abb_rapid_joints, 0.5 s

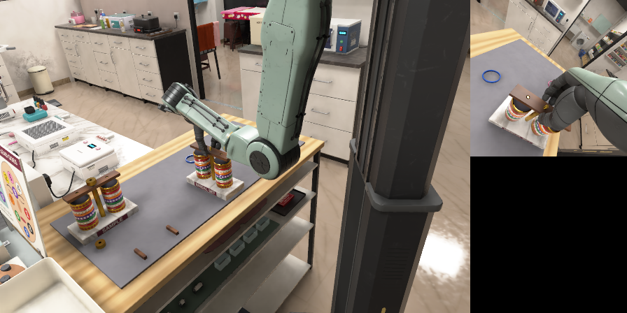R joints 37 3 104 -39 -101 78, 340 -358 167, 0 -3 -100, -57 -82 2, 29, tips 20 28 149, 31 76 150, 9 76 150, -13 50 72. Torso joints 838. Base. Camera 120 630 723, 12 -85 -51, -99 -10 -7
MoveAbsJ [37.2,2.9,104.4,-39.2,-101.2,77.7], vmax, fine, tool0;
g_MoveTo 29.4;
Set_thumb [20.0,27.8,149.1];
Set_index [31.2,76.2,150.4];
Set_middle [8.6,76.3,150.0];
Set_ring [-13.4,49.6,71.9];
Set_torso [838.2];
Set_base [0.0,0.0,0.0];

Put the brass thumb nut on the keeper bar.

MoveAbsJ [37.3,3.1,106.1,-39.4,-102.5,76.2], vmax, fine, tool0;
g_MoveTo 41.6;
Set_thumb [20.0,22.1,149.1];
Set_index [31.2,85.5,150.3];
Set_middle [8.6,86.1,150.0];
Set_ring [-13.4,49.1,75.4];
